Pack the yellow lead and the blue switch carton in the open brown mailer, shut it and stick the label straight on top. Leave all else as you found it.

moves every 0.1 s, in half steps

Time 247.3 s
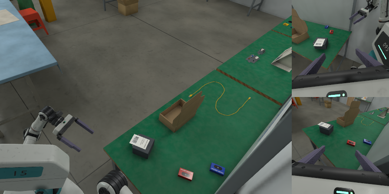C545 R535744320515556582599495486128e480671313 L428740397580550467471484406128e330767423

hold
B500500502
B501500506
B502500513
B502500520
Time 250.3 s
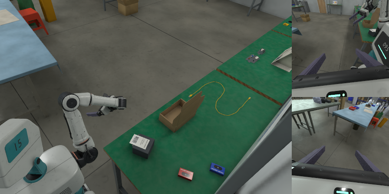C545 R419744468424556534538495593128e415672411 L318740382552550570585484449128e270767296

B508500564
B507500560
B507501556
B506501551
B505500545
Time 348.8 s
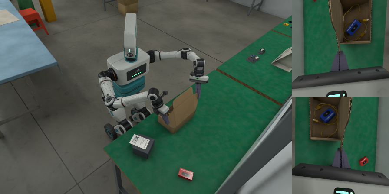C545 R548756447542590491553467422002e455732466 L609756508509590457422533553002e596722606

R490508509511540488500 L466508503489452512500
R490508509511540488500 L465508502489452512500
R493508510512540490500 L463508500489452512500e499490511
R495508512512540490500 L462508498489452513500
R496506514512542490500e495514497 L463506494489452512500
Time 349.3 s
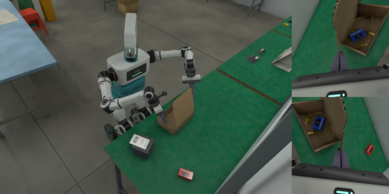C545 R545758449546587484516473405002e449737464 L601758509520587455404527508002e596721610

R497506511512542490500e498518499 L462506490489452512500
R499506511512540490500e502508499 L463504488489452512500
R501506512512540490500 L463504488491454511500
R503504512512542490500 L465504485491454511500
R505504511512542490500 L464504483489452512500
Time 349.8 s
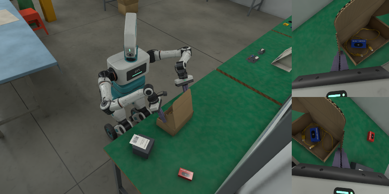C545 R545759452546585475476485404002e449739463 L591760506532585458409515462002e594718603

R507504510512540490500 L465502479489452512500
R507504510510540491500 L467502478488452510500
R507504509510538491500 L471502477488454508500
R506504507507534490500 L473502479487458506500
R502508506503524487500 L474506482485470500500
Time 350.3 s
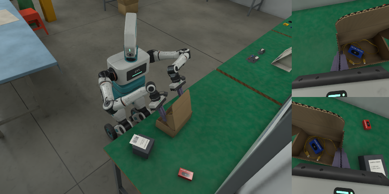C545 R546760455543584468442499419002e453740464 L583760500542584465434502425002e589714590

R497514503496514485500 L478512490485480492500
R494518500489506482500 L480516495485490485500
R491520496486502481500 L481520499484496482500
R489522497484498480500 L484522501486498481500
R488524495484498480500 L485522500486498479500e492500486
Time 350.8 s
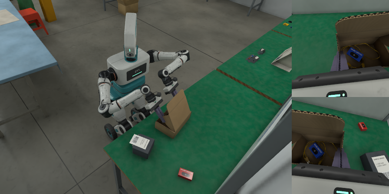C545 R544765455555572457437502422002e442748463 L578765499557571459443498418002e587715585

R490524494484498480500 L485522500486498481500
R492522494486498481500 L487520499486498481500
R495520495487498485500 L489518499489498484500
R495516497490498488500 L491514498492498488500
R496510499494500493500 L494508500496500493500
